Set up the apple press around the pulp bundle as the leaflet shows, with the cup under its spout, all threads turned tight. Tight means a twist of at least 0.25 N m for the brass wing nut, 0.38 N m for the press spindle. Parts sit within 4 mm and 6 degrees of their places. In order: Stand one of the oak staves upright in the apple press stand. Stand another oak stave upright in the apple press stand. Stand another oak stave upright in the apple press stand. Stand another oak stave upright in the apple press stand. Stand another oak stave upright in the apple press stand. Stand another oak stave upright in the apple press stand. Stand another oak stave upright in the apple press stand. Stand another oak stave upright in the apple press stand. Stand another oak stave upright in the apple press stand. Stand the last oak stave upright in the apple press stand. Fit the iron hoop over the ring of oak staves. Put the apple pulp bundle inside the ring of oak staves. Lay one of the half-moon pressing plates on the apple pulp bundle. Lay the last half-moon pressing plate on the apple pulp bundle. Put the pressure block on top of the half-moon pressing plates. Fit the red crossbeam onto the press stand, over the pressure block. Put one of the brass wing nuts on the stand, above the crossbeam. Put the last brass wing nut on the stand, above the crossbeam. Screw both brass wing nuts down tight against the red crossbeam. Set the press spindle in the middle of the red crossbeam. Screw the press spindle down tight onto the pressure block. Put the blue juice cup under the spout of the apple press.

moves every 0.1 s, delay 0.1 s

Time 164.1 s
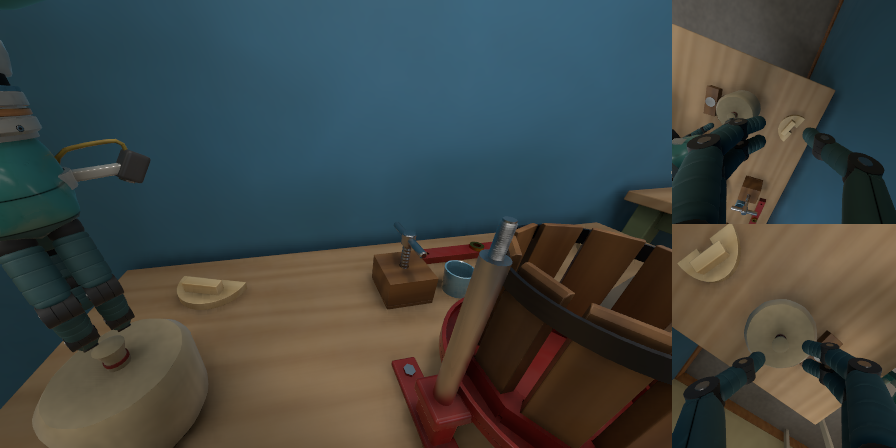C528 R442543291501600499582499443040t500471645i512528646m488528647e515470279 L407502318500600499452501588040t500529646i512472647m488472646e372457255 E500528

hold
hold
hold
R500511501500501501500
R500523502
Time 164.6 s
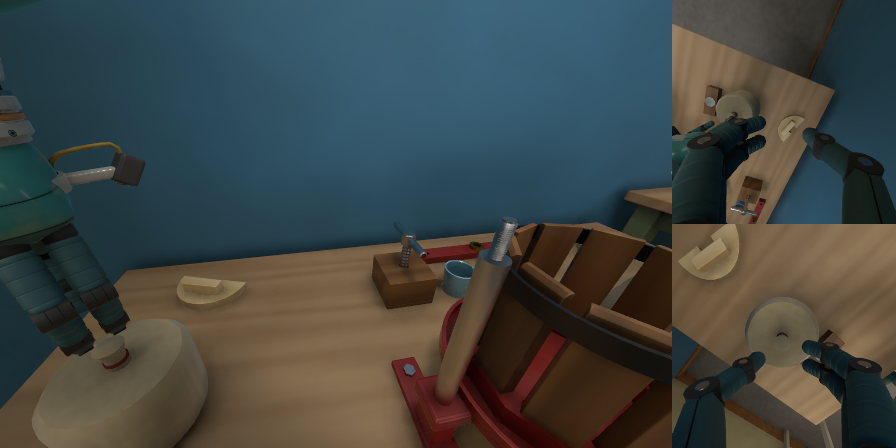C528 R442544291500600500582500443040t500471645i512528646m488528647e515471278 L407502318500600499452500588040t500529646i512472647m488472646e372457255 E500528

R501528501 L500501500
R501528501
R500522501
R500513500
R500506500
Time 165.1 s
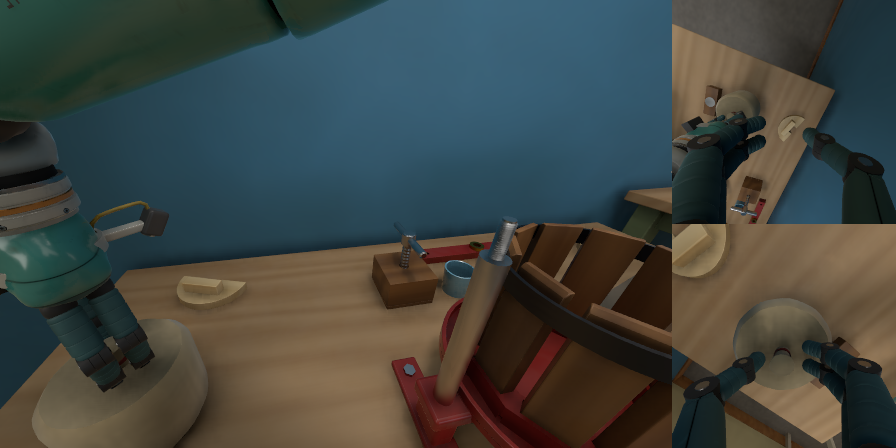C528 R442557291499600499582500443040t500471645i512528646m488528647e513479277 L407502318500600499452500588040t500529646i512472647m488472646e372457255 E500528

hold
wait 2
Rt500505500i500495500m500495500
hold
Rt500505500m500495500
Rt500505500i500495500m500495500
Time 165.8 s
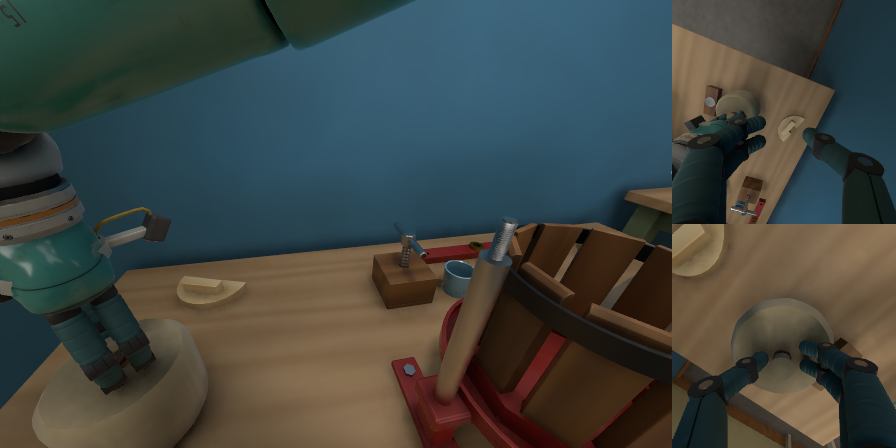C528 R442558291499600500582500443032t500475645i512524646m488524647e513480277 L407502318500600499452500588040t500529646i512472647m488472646e372457255 E500528

Rt500505500m500495500
Rt500505500i500495500m500495500
Rt500505500i500495500m500495500
Rt500505500i500495500m500495500
Rt500500499i500495500m500495500
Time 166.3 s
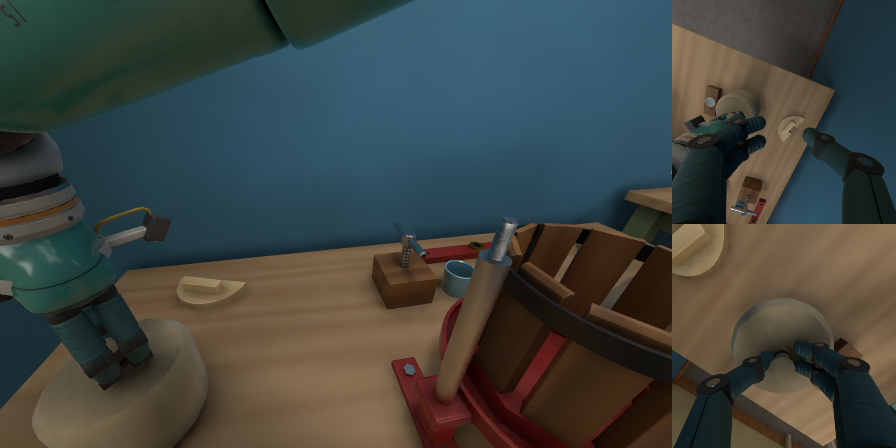C528 R442558291499600500582500443019t500481646i512517646m488517647e513480277 L407502318500600499452500588040t500529646i512472647m488472646e372457255 E500528

Rt500499500i500495500m500495500
Ri500495500m500495500
Ri500495500m500495500
Ri500495500m500494500
Ri500495500m500499500
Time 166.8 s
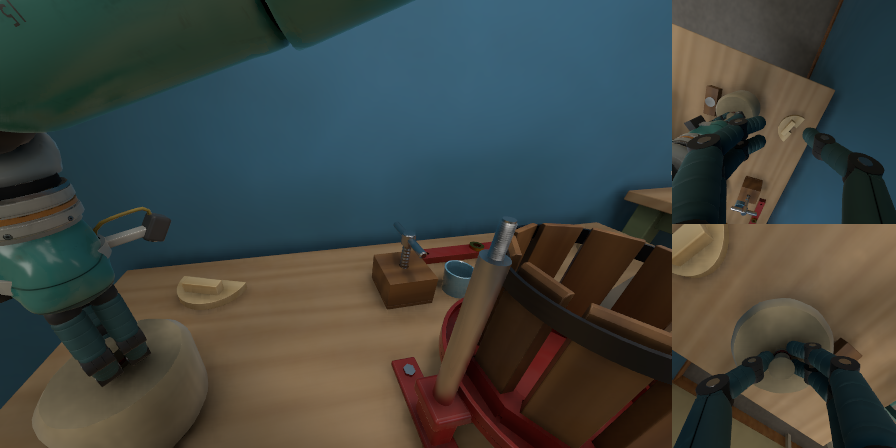C528 R442558291499600500582500443013t500480646i512510647m488511647e513480277 L407502318500600499452500588040t500529646i512472647m488472646e372457255 E500528

Ri500495500m500500499
Rt500507497i500497498m500493497
Rt500519492i500489494m500483493
Rt500528485i500482489m500476488
R500496500t500522490i500488494m500480491 L499503500500506500500
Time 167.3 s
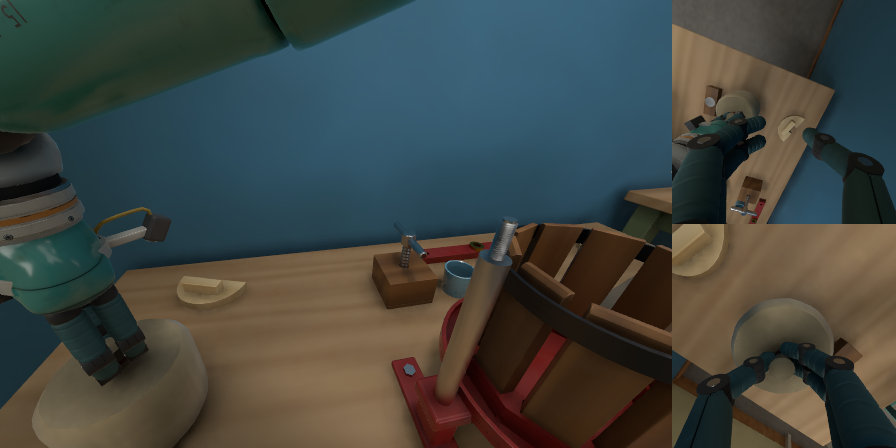C528 R442558291499600500582500443006t500483645i512503644m488510647e513480277 L407502318500600499452501588040t500529646i512472647m488472646e372457255 E500528

R500488500i500492496m500480490 L497510500500517500500
R508476503t500524488i500491495m500477488 L494517500500528500500
R522465508500499500500t500526486i500488493m500474486 L492522500500538500500
R538455512t500528484i500486492m500471484 L492526500500543500500e497506496
R551451516499499499500 L493528500500545500500
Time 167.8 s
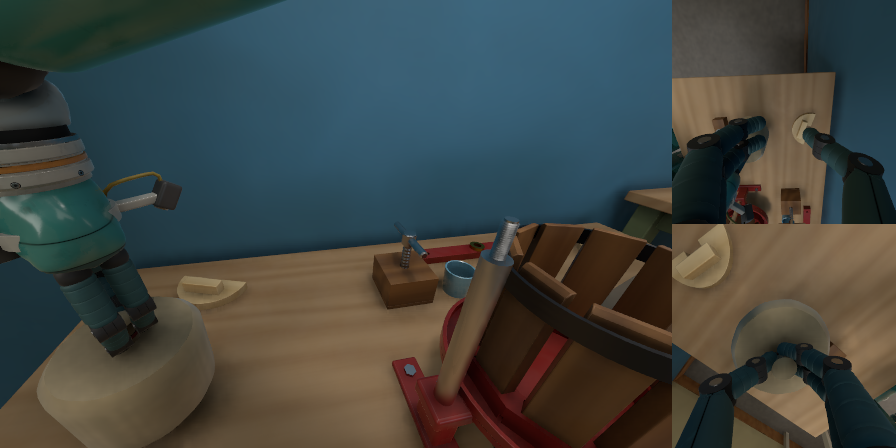C528 R449548293500600499582500443003t500485644i512501644m488510647e519474281 L405511318500600499499501600040t500529646i512472647m488472646e371459254 E500528

R554453517499499499500i500486492m500470483 L492527500500546500500
R549460514499498499500i500487493 L492527499499546499500
R544462514499498499500 L491526499499545499500
R544461514499499498500i500490495m500469482 L491525500500545499500
R547461515499499498500 L492525500500545499500
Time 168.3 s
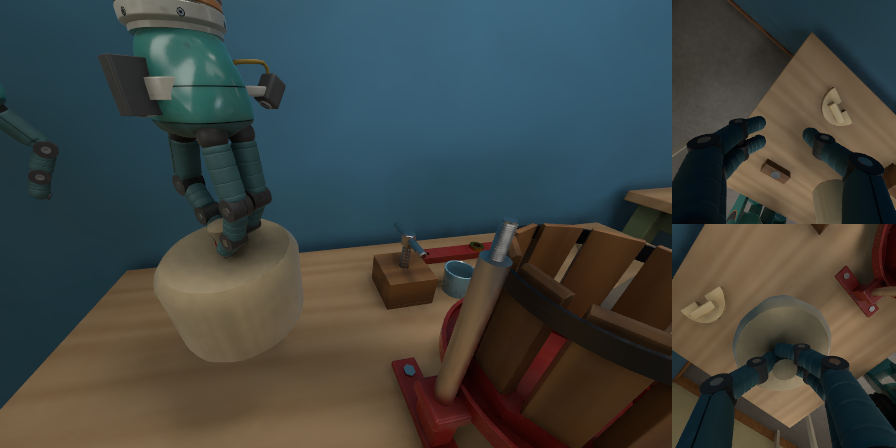C528 R476527302501600499584498445001t500486644i512498643m488510647e546459290 L400525318500600498575501566040t500529646i512472647m488472646e370464252 E500528

R549460515499498499500 L492526500500546500500
R549459516499498499500 L491527500500546500500
R548459516i500491496 L491526499500545499500
R548460515500499499500 L491526499500545498500
R550459515499498498500m500468481 L492526500500546499500
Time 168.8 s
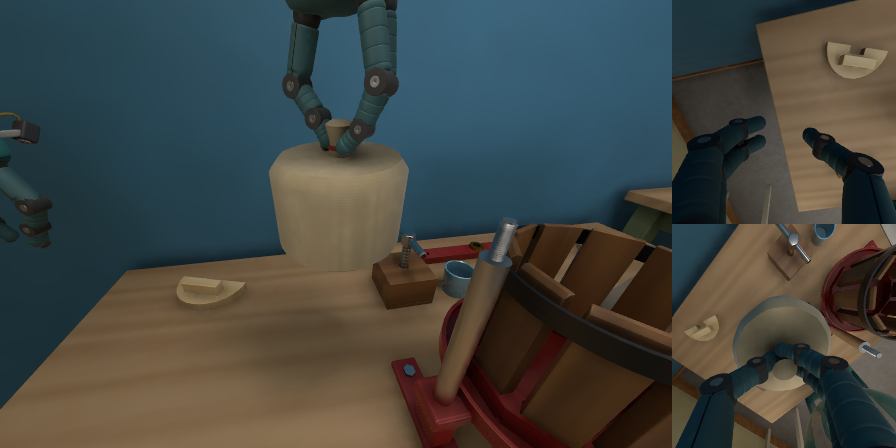C528 R503506310503600498585496448001t500486644i512499643m488510647e570449288 L395540318500600497599500486040t500529646i512472647m488472646e369470251 E500528

R543464513 L492526500500546499500
R530473510 L491526500500546499500e501508501
R516484505 L490527500500546498500
R506492502i500493496m500468480 L490527500500545498500
L492523499500539499500
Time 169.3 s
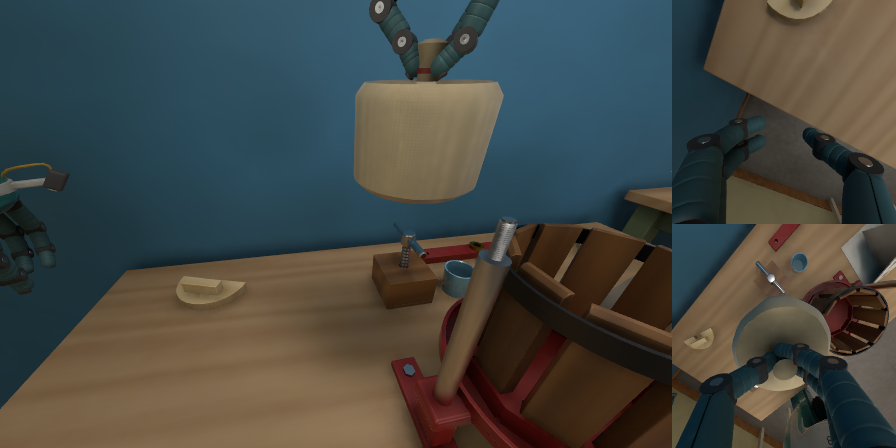C528 R520493316504600497586495449001t500486644i512498643m488510647e583442283 L390554319501600496553497415040t500529646i512472647m488472646e370476252 E500528

L495516499500528499500
L497508500500516500500
hold
L500501500501501500500
hold
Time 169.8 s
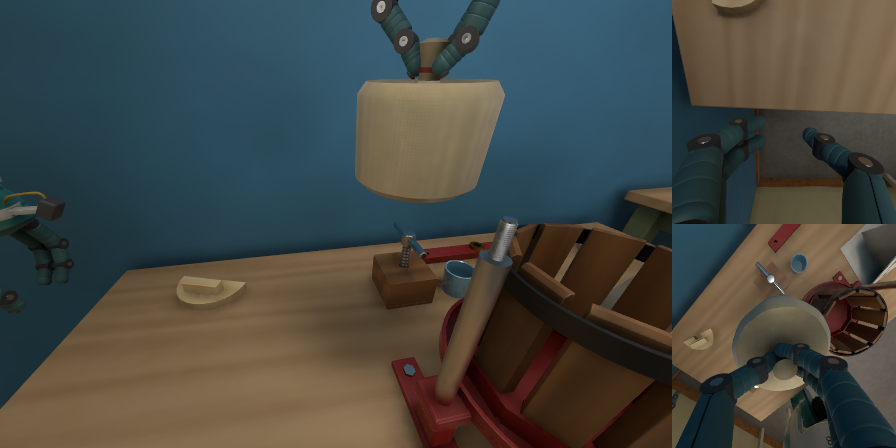C528 R520493316504600497586494449001t500486644i512498643m488510647e583442283 L388560319500600496519496402040t500529646i512472647m488472646e371480253 E500528

Ri500494496m500467479
B499499496
B497498483
B494498466
B491497451
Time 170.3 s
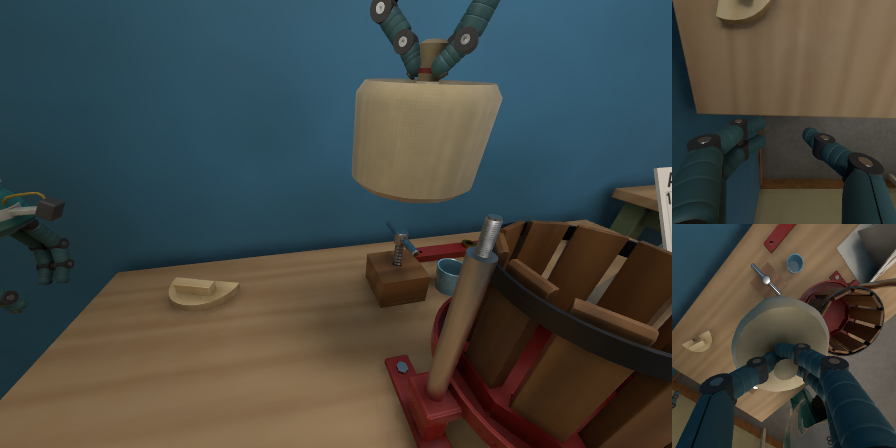C528 R520493316505600497586494449001t500487644i512499643m488510647e582442284 L388561319500600497519497402040t500529646i512472647m488472646e370479251 E500528

B488496441
Rt500526485i500494497m500466478 B487495436
B488495437
B490496442
B492497453
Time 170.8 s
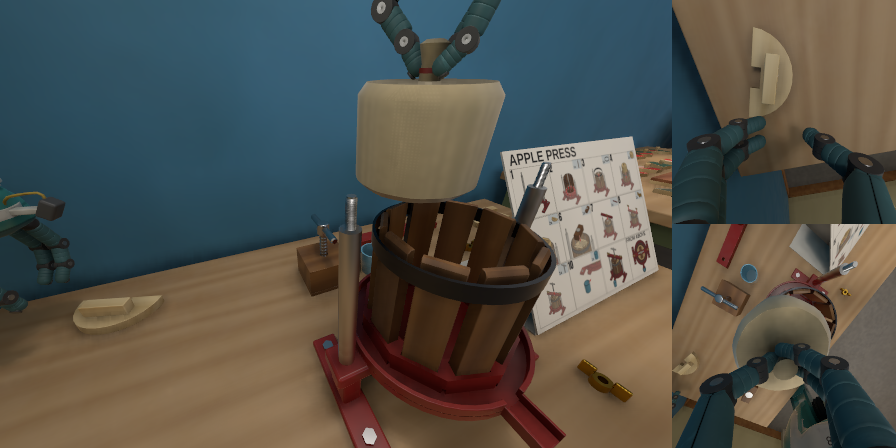C528 R520493316504600497586495449001t500487644i512499643m488510647e581442285 L388560319500600497519497402040t500529646i512472647m488472646e369480250 E500528

Ri500495498 B494498468
L499500499 B497499485
hold
hold
Rt500526486m500465477
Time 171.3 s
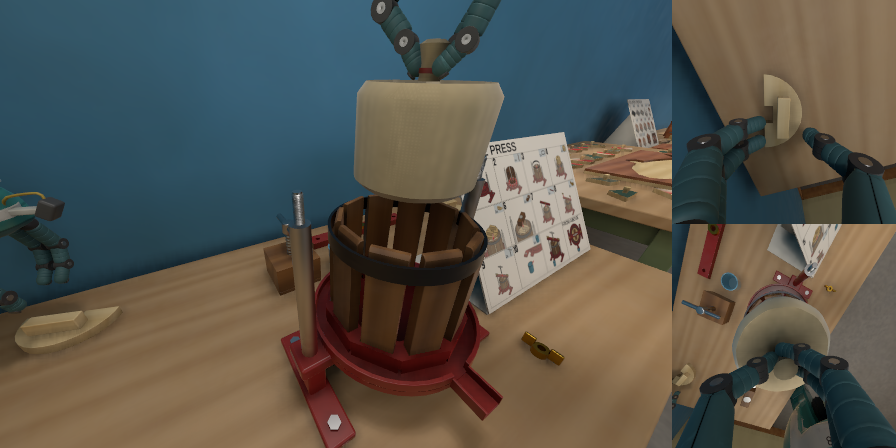C528 R520493316504600497586495449001t500487644i512499644m488510647e583442283 L388560319500600497519497402040t500529646i512472647m488472646e370479252 E500528

hold
hold
R500505499
R500513499
R500515498
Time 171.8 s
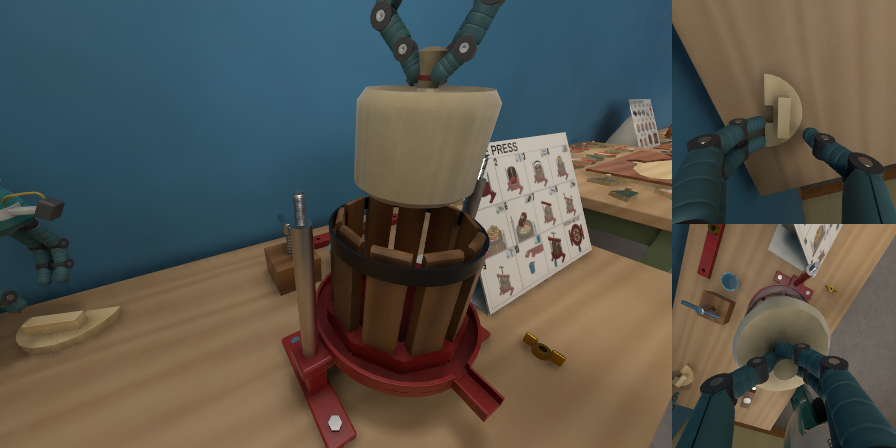C528 R520496316505600497586494449001t500487644i512499644m488510647e583443283 L388560319500600497519497402040t500529646i512472647m488472646e370479252 E500528

R500510498
R500503499i500495498m500464476
R500498499
hold
hold
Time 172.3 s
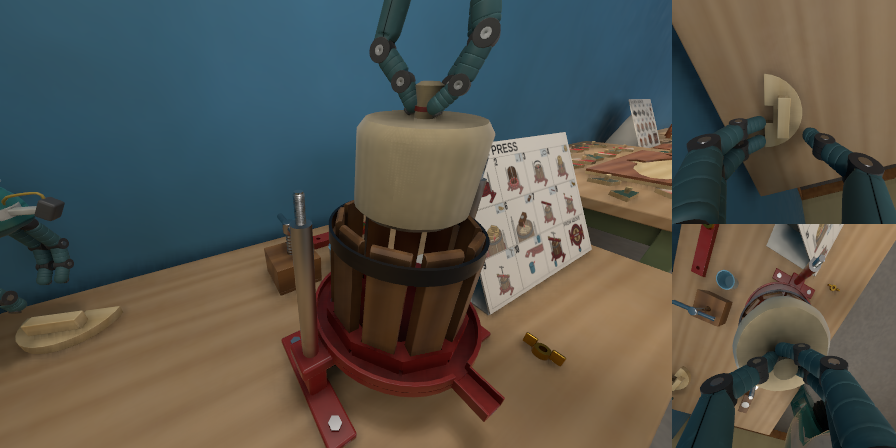C528 R520501315505600497586494449001t500487644i512499644m488510647e584446283 L388560319500600497519497402040t500529646i512472647m488472646e370479252 E500528

hold
Ri500497499m500464475
hold
hold
Rt500525487i500489492m500465477
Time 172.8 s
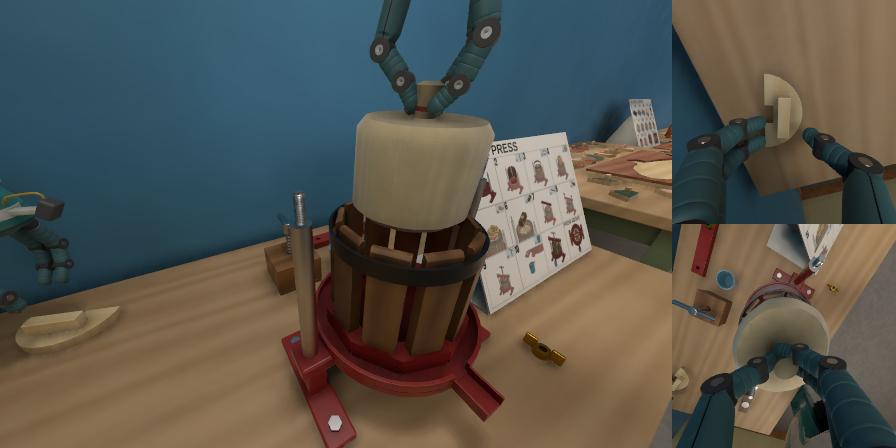C528 R520501315505600497586494449000t500487644i512498644m488510647e584446283 L388560319500600497519497402040t500529646i512472647m488472646e370479252 E500528

hold
hold
R499498500t500525486i500493495m500465476 L498511499500499500500
R497501499 L497523498
R497504499 L497529498500499500500
